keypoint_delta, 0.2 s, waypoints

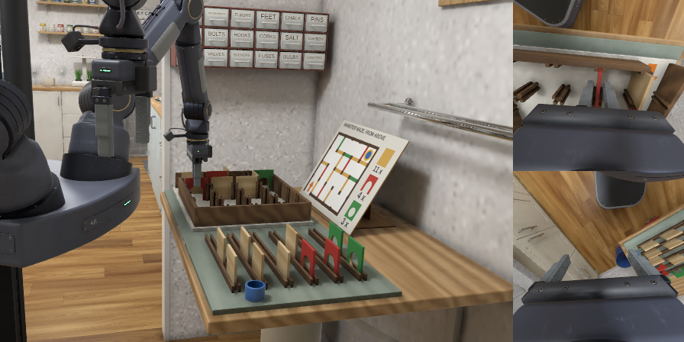R -193 140 774, 0 100 0, 22 0 98, 110. L -170 399 1553, 0 100 0, -27 0 96, 19. Base. Camera 1265, 1 22 97, 100 -4 0

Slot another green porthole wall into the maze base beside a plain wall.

R500500500 L500500500 B500500500
